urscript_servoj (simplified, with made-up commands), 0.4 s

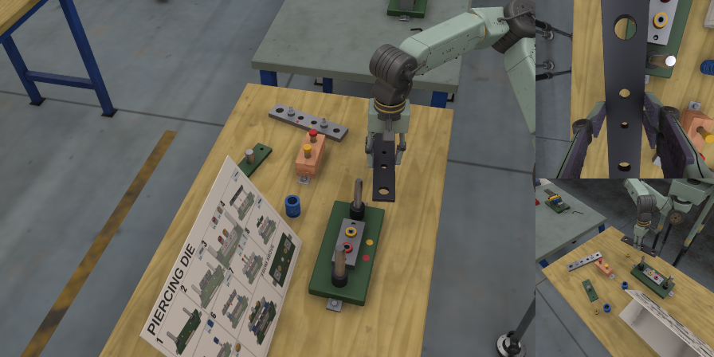R joints 70 113 -69 119 -60 96 -44, 598 -21 170, -1 0 -100, 99 15 -1, 48. Torso joints 591. Base. Camera 520 863 1048, 26 -63 -73, -95 -30 -8
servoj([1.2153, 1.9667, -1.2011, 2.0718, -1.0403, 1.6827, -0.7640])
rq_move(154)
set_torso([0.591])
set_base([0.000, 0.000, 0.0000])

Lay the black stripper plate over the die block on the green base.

servoj([0.9556, 2.0023, -1.1653, 2.0082, -1.0034, 1.7186, -0.4191])
rq_move(175)
set_base([0.000, 0.000, 0.0001])
